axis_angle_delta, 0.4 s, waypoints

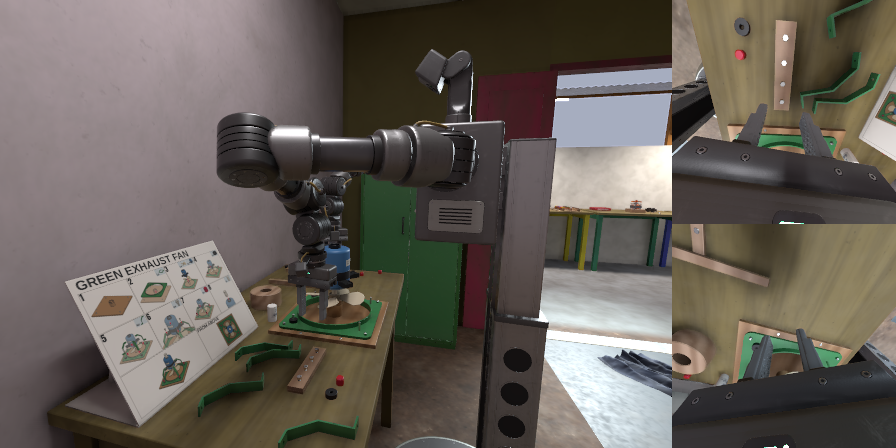R 486 -209 141, -5 7 -100, -82 -57 0, 34. L 361 263 132, 1 0 -100, 100 -9 1, 46. Base. Camera 50 949 459, 34 -93 -14, -94 -34 0

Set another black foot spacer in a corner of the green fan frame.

right position: 0.0 0.0 0.0
left position: -9.0 10.2 -7.4; rotation: 0.01 0.02 1.00 24.8
base: 0.0 0.0 0.0
